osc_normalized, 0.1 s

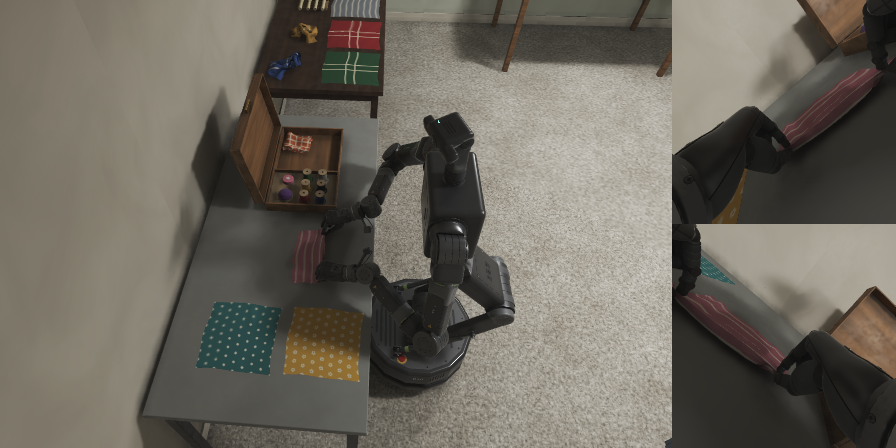R 439 -86 827, 49 9 -87, 86 16 49, 0, tips 16 39 125, 17 53 126, 6 45 63, -10 43 56, -22 42 51. L 439 120 824, 48 -10 -87, -86 18 -49, 0, tips 15 -41 123, 16 -55 124, 7 -45 63, -10 -43 56, -22 -42 51. Base. Camera 286 1060 2336, 6 -62 -78, -100 -7 -2

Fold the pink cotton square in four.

[-0.006, 0.000, -0.003, 0.000, 0.000, 0.000, 1.00, 0.000, 0.000, 0.000, 0.000, 0.000, 0.000, 0.000, 0.000, 0.000, 0.000, 0.000, 0.000, 0.000, 0.000, 0.000, -0.012, -0.001, -0.007, 0.000, 0.000, 0.000, 1.00, 0.000, 0.000, 0.000, 0.000, 0.000, 0.000, 0.000, 0.000, 0.000, 0.000, 0.000, 0.000, 0.000, 0.000, 0.000, 0.000, 0.000, 0.000]
